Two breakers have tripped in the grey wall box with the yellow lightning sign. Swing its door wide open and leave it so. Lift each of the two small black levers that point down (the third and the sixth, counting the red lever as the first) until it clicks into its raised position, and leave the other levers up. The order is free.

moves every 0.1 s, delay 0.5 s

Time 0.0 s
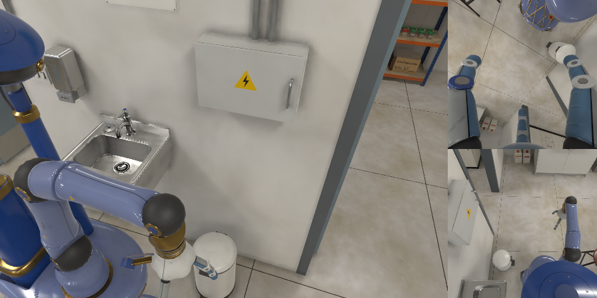C542 R473676333500600501533499594142t500418647i571541647m429541647e400625366

hold
R502499504501500499500t500506500i495497500m505497500
R506497511503500497500t500512500i490494500m510494500
R512494522506499495500t500511500i490494500m510494500
R519491533509498492500t500509499i491495499m509495499
R523489541511498490500t500506500i491495500m509495500
R525488545512499489500t500505500i490495500m510495500
R526488546512499488500t500506500i490494500m510494500
R526488546513498488500t500507500i490494500m510494500
R525488546513498488500t500508500i490494500m510494500
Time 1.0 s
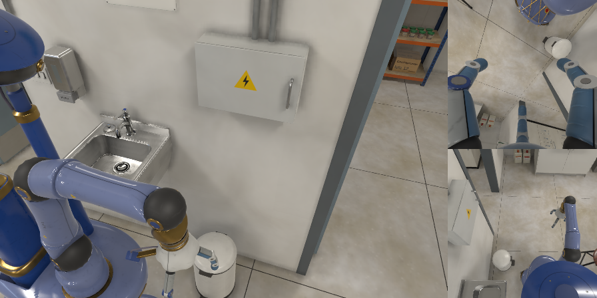C542 R479674343507599509531489594121t500431647i559534647m441534647e400625366

R526488546513498488500t500508500i490494500m510494500
R526488547513498488500t500508500i490494500m510494500
R526488546513498488500t500508500i490494500m510494500
R526488546513498487500t500509500i495498500m504497500
R527488547513499487500t500510500i495497500m505497500
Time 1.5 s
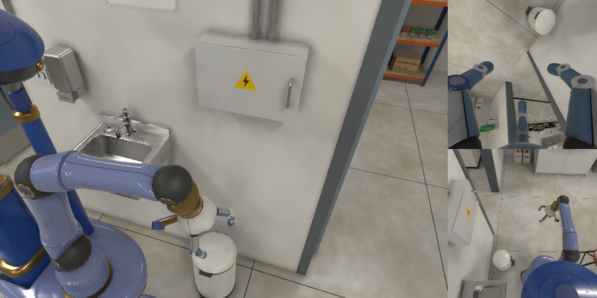C542 R493667368527592530524463590092t500441647i545526647m455526647e399625368

R526489546513499488500t500512500
R526489546513498488500t500503500i494496499m506497499
R526489546513498487500t500511497i483490494m517491494
R526489547513499487500t500504500i500501500m500501500
R526489547513499488500t500508499i495497499m505497499
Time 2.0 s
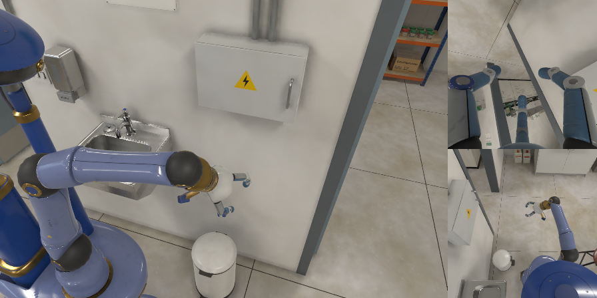C542 R508660394544575551510440579066t500454647i534520647m466519647e401625369

R527489546513498488500t500499501i509505502m492505502
R527489547513498487500i506503501
R526489547513499488500m494503501
R527489547513499488500
R528489547513499488500
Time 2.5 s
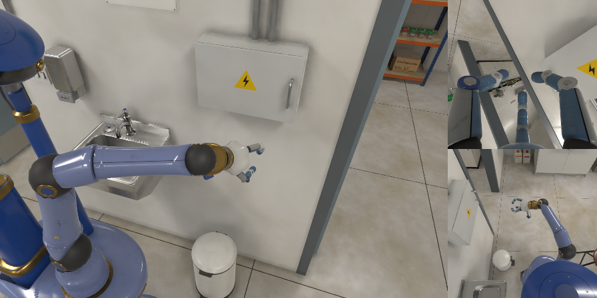C542 R523653420555551566493423564046t500466646i526515645m474515645e408627369

R527489546513499488500
R525490545512499488500
R520492535510499490500
R513495522507500494500
R507496511504500496500
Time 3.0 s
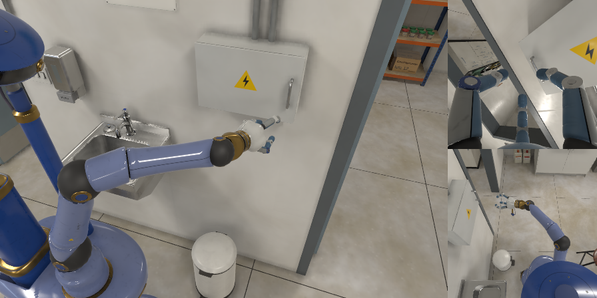C542 R538646445560522577474414545055t500464646i531518646m469518646e424632369

R504498505
R503499502502500499500
hold
hold
R501499502
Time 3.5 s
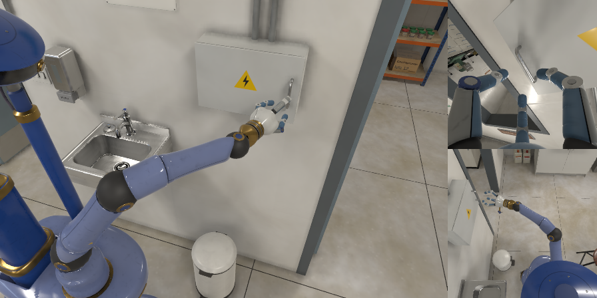C542 R547642462560502580461413531056t500464646i531518646m469518646e439642370

R510496512t500504500i496498500m504498500
R519494522
R521496526t500504500
R517498523t500504500i496498500m504498500
R512499517t500504500i496498500m504498500
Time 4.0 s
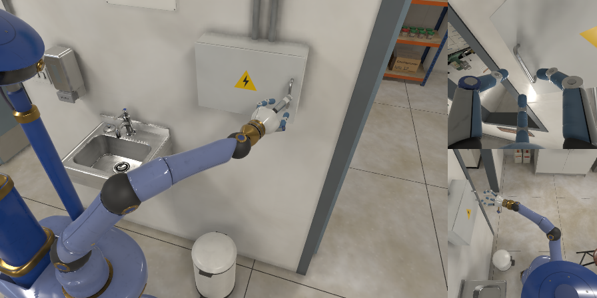C542 R548642462561500580460413530056t500464646i531518646m469518646e440643370

R508500512t500504500i496498500
R504499507500501499500t500504500i496498500m504498500
Rt500504500i496498500m503498500
R499499501t500504500i496498500m503498500
R498499500t500504500i496498500m503498500
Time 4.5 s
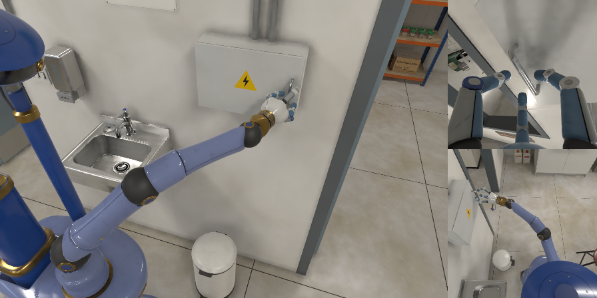C542 R557641474560500580460413530043t500471646i526515646m474515646e449652385

Rt500504500i496498500m503498500
R499499500t500504500i496498500m504498500
R499500501t500504500i496498500m504498500
R498500501t500504500i496497500m504498500
R498500501t500504500i496497500m504498500
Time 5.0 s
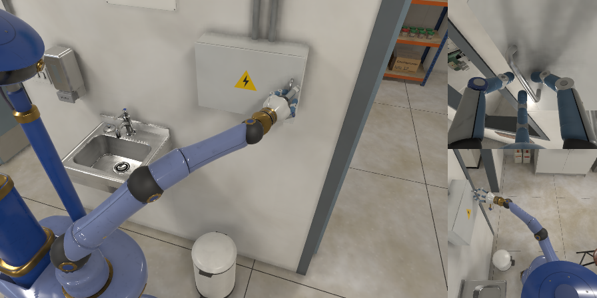C542 R558640476561500579460413530032t500477646i520512646m479512646e449653387

R498500500t500504500i496497500m504498500
R497500498t500504500i496498500m504498500
R495499492499500501500t500504500i496498500m504497500
R490499481498499501500t500505500i496498500m504497500
R484499470498498502500t500505500i500499500m504497500
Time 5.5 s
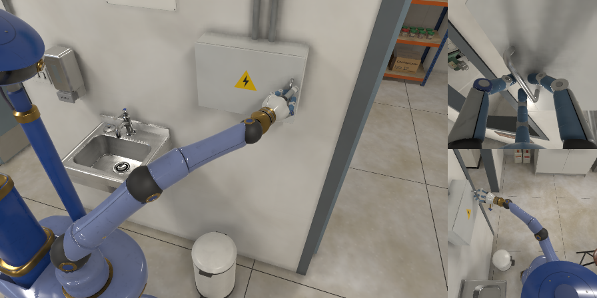C542 R557640476561500579460414530020t500482646i515509646m483510646e449652387

R476499461498498502500t500506500m505497500
R469499457497498502500t500506499i500500499m505498499
R465499457496497503500t500507499m506497499e459471476
R461499459496497503500m506497500
R459499463496497503500t500505498i495497498m504498498
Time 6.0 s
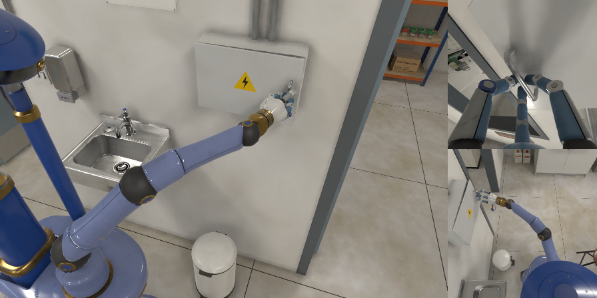C542 R553640468560502580461413532010t500488647i511507647m488506647e444647379

R457499465496497503500t500512493i487492493m512493492
R454499468495497503500t500518490i480488488m519489486
R453499471495497503500t500518489i481489487m520488485
R452499473496497503500t500517490i483490488
R451499477496497503500
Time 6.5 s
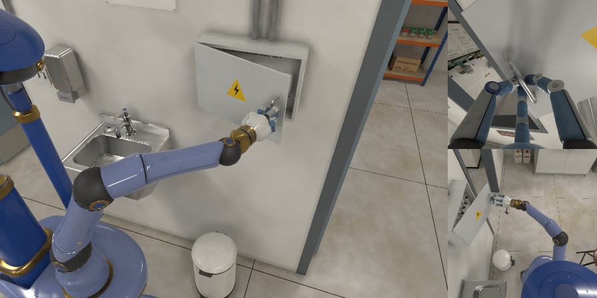C542 R534640446557509581464414535003t500492648i511506646m494503648e422632366

R449499480496497503500
R448499483496497503500
R449499487496497503500
R452499490496497503500
R464499492
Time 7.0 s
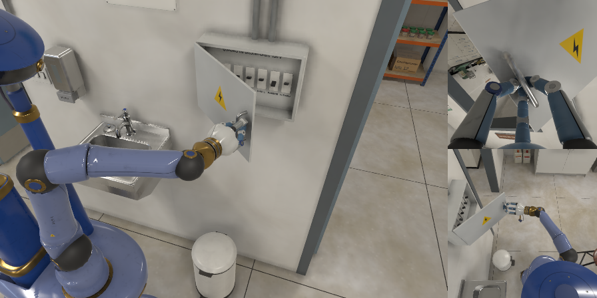C542 R508641431554518583466415540000t500495646i506504645m495504646e393624375

R477499494499498501500
R489499495
R497498495499499501500
hold
hold
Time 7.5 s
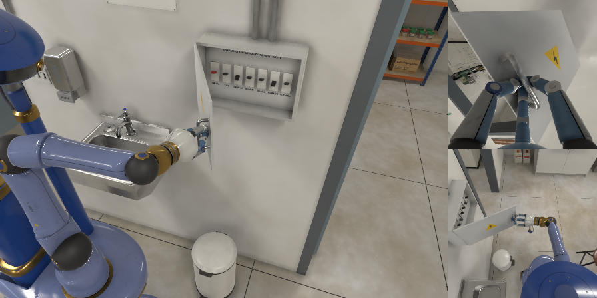C542 R482641425550525583468416544000t500495646i507504645m495505646e371628389

Rt500515491i483489488m518487486
R500498494t500505495i492494493m509493492
R500498493t500488499i507503499m492503498
R500497491500499500500t500482500i518509501m480510501
R498496485500497500500t500478501i518509501m477512502
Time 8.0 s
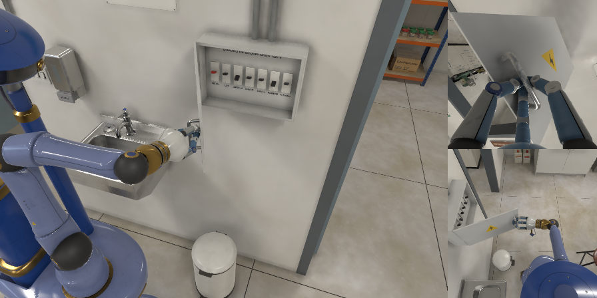C542 R479641425549526583468417545000t500495646i507505645m496505646e369628390

R495495481500493500500t500484502i515507501m477511503
R497497478500489498500t500492501i507503501m491505501
R502500476499486496500i501501500m499500500
R508502476498484495500i498499500
R514503478498482495500
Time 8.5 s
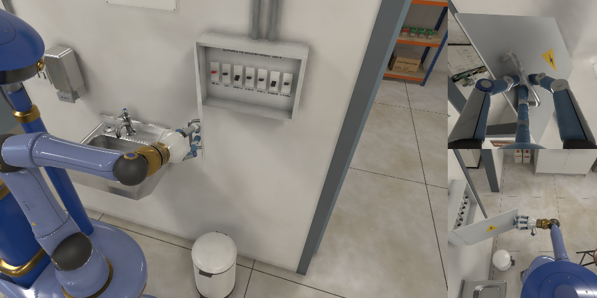C542 R479640422548526584468417545029t500479646i521512646m482512646e370628389

R522503484499482495500t500501500i498499500m502498500
R529501489499481494500m501499500
R532501496499482494500
R532501504500483494500
R531500512501483494500
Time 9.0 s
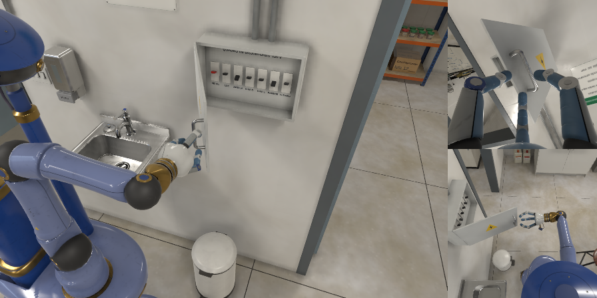C542 R479640411529526592453420537044t500471647i526515647m474516647e381625380

R529500519501483494500
R522500526501483494500
R513500531502483494500
R502499530502486495500
R492499525502489496500
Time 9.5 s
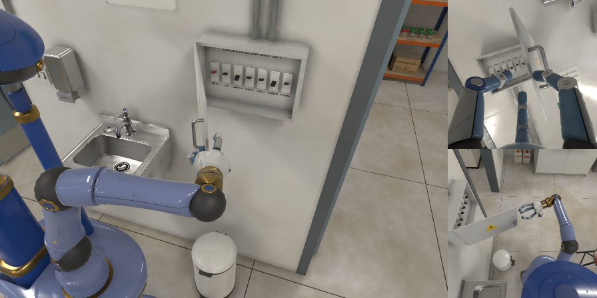C542 R496640410495526596433428517041t500472647i525514647m475515647e418631359

R478498518502493497500
R467499513501497499500
R456498512
R450499514500501500500
R449500517
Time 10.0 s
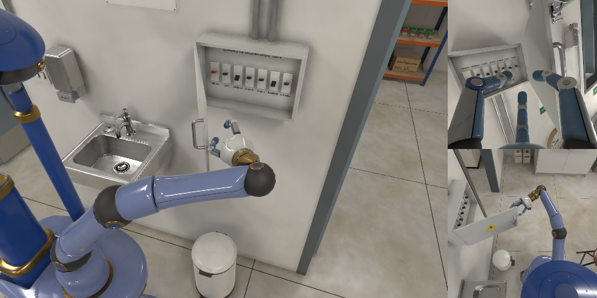C542 R500640424470526592425435494041t500472647i525514647m475515647e440643361

R450500521499501500500
R455499524
R458499526499501500500
R464499526
R468499526
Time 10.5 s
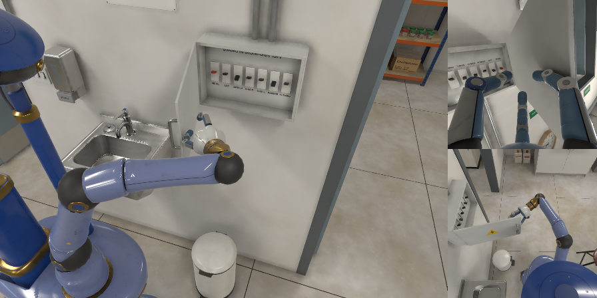C542 R476640433469525592424435492041t500472647i525514647m475515647e415629366

R473499526500500500500
R479500526500502499500
R492499525500504499500
R508498523499506498500
R529497520499511497500
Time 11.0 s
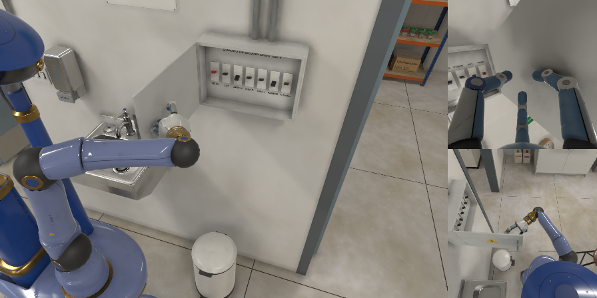C542 R455640447471526592424435494041t500472647i525514647m475515647e393624375

R543496519499514496500
R548496519499516496500
R549496521499518495500
R549496523499518495500
R549495524499518495500
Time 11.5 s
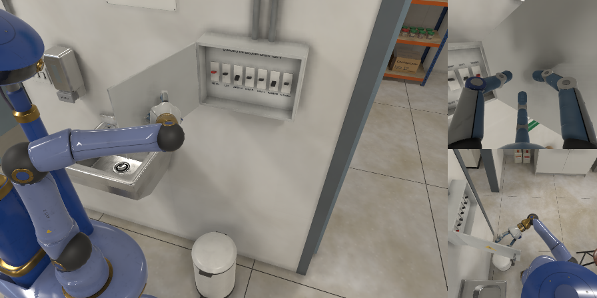C542 R456640460481528594422437503041t500472647i525514647m475515647e390624377

R550495524499519495500
R549495524499519494500
R547495524499518494500
R546496523499517495500
R536496518499514496500
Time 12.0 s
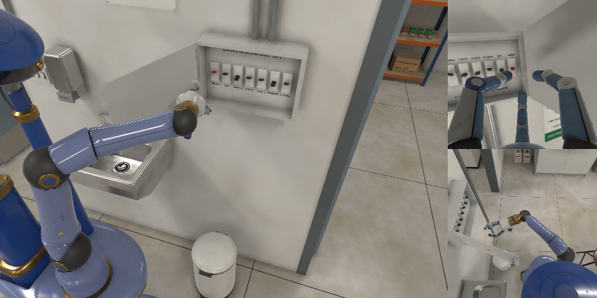C542 R482638472511531595422444527041t500472647i525514647m475515647e404626375

R524497512500510497500
R512498505500506498500
hold
hold
hold
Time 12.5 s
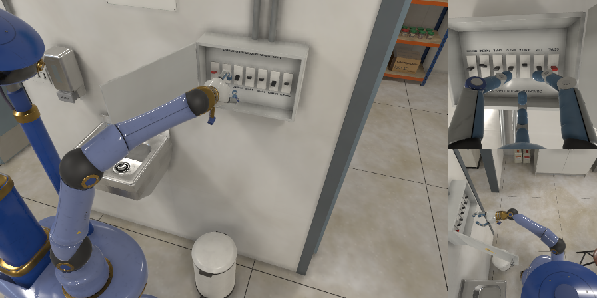C542 R507636484540532586429451551041t500472647i525514647m475515647e419631380

hold
hold
R501500499
hold
hold
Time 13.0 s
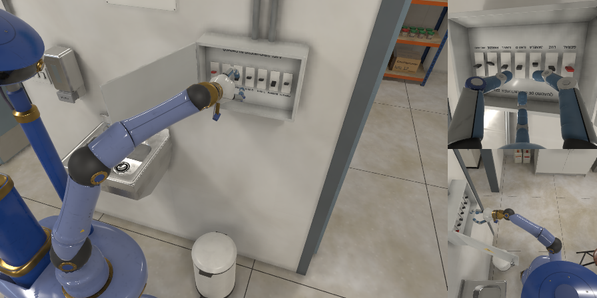C542 R510636486544531584431453554041t500472647i525514647m475515647e420631382

hold
hold
Rt500508501i498500502m502499502
Rt500529500i497500506m503498506
Rt500548492i491499507m508495507
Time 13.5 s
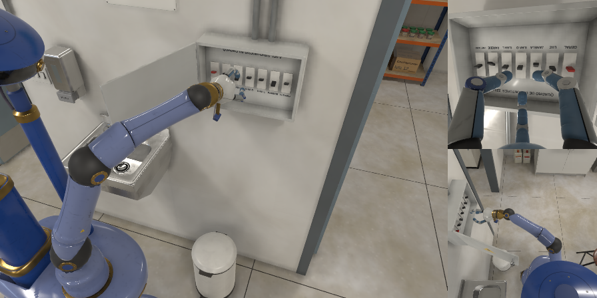C542 R510636485545531584431453554041t500472647i525514647m475515647e420632382

Rt500549485i488497506m510494506
Rt500533485i490497503m508495503
Rm505496501
Rt500507494m503497499
Rt500498501i497498496m504497496
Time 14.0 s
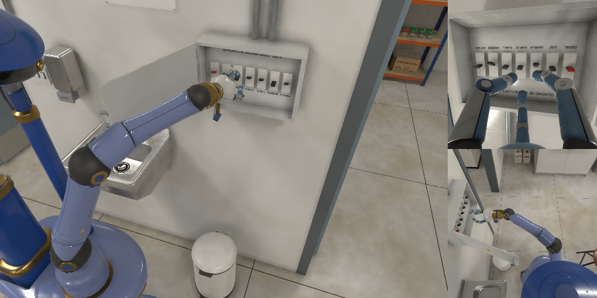C542 R510636485545531584431453554022t500498648i523515652m476514652e420632382

Rt500489507i495495486m505497485
Rt500475514i497495467m501500467
Rt500476511i506500459m497502460
Rt500481508i508503470m493505471
Rt500486507i503504479m497505481
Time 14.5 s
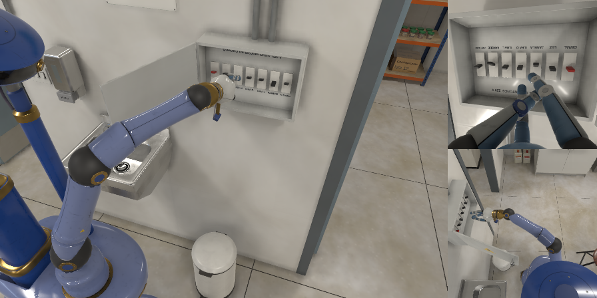C542 R510636485545531584431453554028t500531632i513512655m485508655e420632382

Rt500490504i503503493
Ri502502497m498502497
R500501502t500496501
R500507511
R500514521
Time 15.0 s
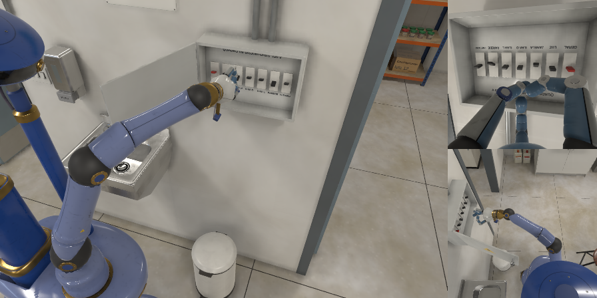C542 R510636485545531584431453554009t500505646i514508612m486508612e420632382

R500519530
R499521534
R500521532
R500517527
R502508522
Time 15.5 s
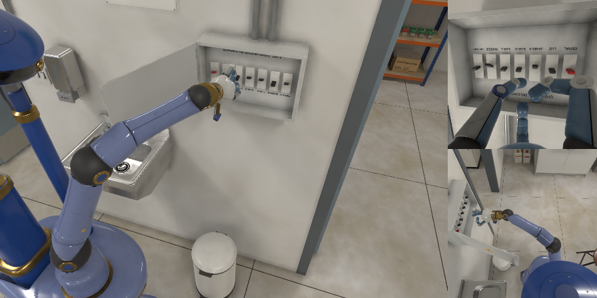C542 R511639490545531584431453554009t500500647i516510609m484510609e422633384

R504499519
R503492511
R501488503
R500488498
R500490497
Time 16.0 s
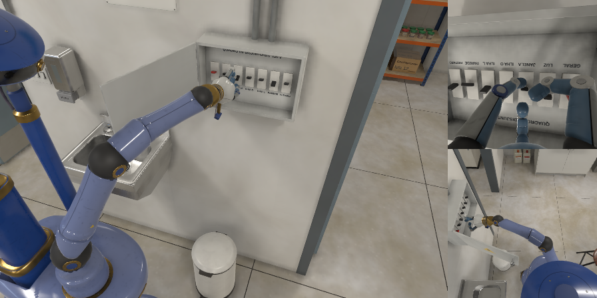C542 R511648506544531584431453554009t500500647i516510609m484510609e428638394

R498492493
R497496489
R502499483t500501500
R511503478501500500500
R527507478505503497500
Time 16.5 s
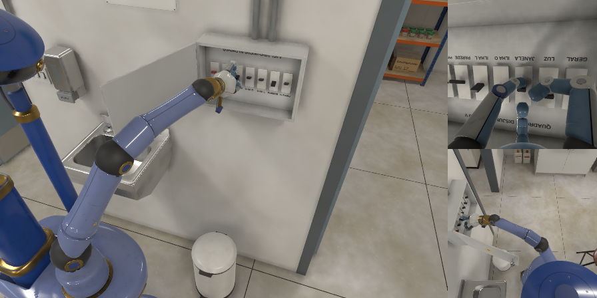C542 R512643508545531584431453554009t500499647i516510609m484510609e429640398

R541511482509507494500
R548514484511510493500
R549513484511510493500
R542508491508506496500
R535504501
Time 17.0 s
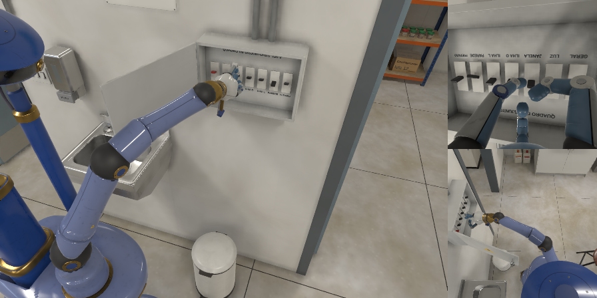C542 R517644499547527584431452554009t500500647i516510609m484510609e430638390

R523501511
R512497514
R505491509500501499500
R500488503
R498488499
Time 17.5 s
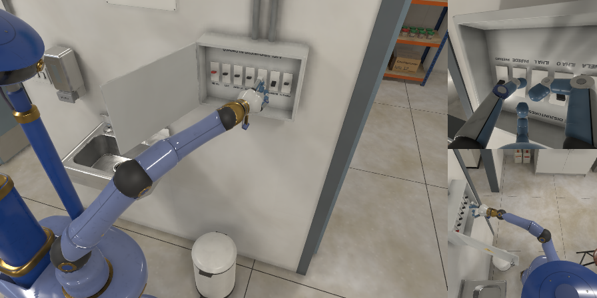C542 R541649493559511580434450556009t500500647i516510609m484510609e445649388

R498490498
R498491494
R497495489t500501499
R494495480
R490493473e489482473
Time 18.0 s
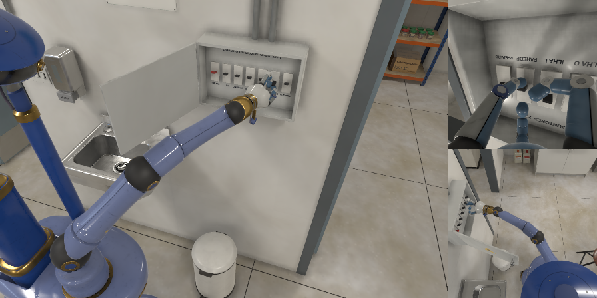C542 R544645497559511580434450556010t500499648i516510609m484510609e445652396

R485490467e484479467
R482489464e482480463
R480489463e480481463
R480490465e479484467
R485492475
